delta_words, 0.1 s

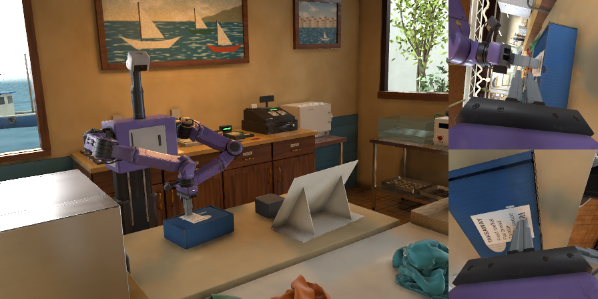R -187 628 1711, 1 100 0, -64 1 77, 0. L -202 594 1811, 16 0 -99, 0 100 0, 10. Base. Camera 726, -1 20 98, 100 5 0

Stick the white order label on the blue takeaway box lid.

R left 1 down 9 away 1 tipaway 0 open 1 L right 1 tipaway 0 B500500500
